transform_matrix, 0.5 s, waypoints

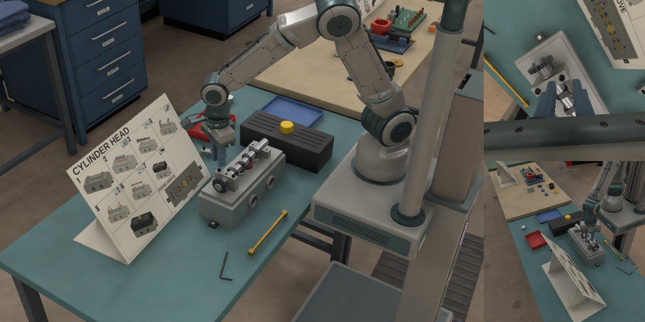R 436 282 180, 0 0 -100, 90 -44 0, 22. Camera -289 1296 1144, 43 -66 -61, -84 -54 0
matrix: 0.444 0.896 -0.003 0.436 0.896 -0.444 -0.004 0.282 -0.005 -0.001 -1.000 0.180; gripper: 0.022

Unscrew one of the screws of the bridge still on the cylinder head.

matrix: 0.567 0.824 -0.002 0.433 0.824 -0.567 -0.003 0.286 -0.003 0.000 -1.000 0.171
